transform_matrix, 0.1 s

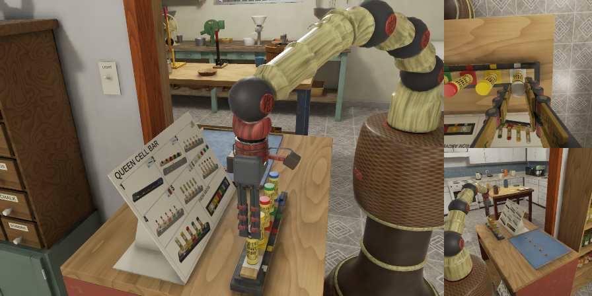R 671 503 142, 0 -1 -100, 36 93 -1, 26. Base. Camera 750 1093 595, -3 -91 -42, -100 5 -4
matrix: -0.933 0.359 -0.004 0.671 0.359 0.933 -0.006 0.503 0.002 -0.007 -1.000 0.142; gripper: 0.026
base: 0.000 0.000 0.000

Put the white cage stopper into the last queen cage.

matrix: -0.933 0.359 -0.003 0.671 0.359 0.933 -0.006 0.503 0.001 -0.006 -1.000 0.136; gripper: 0.018
